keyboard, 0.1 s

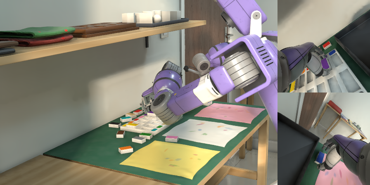R 329 509 1992, 0 100 0, 58 1 82, 57, tips 15 11 125, 24 83 125, 6 83 125, -10 41 66. L 46 510 1779, 0 100 0, 85 0 -52, 41, tips 15 -18 124, 23 -74 125, 7 -74 126, -10 -43 55. Base. Camera 544, -1 23 97, 100 3 0

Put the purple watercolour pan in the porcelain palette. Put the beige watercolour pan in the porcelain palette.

R> f4 L> f1 x15
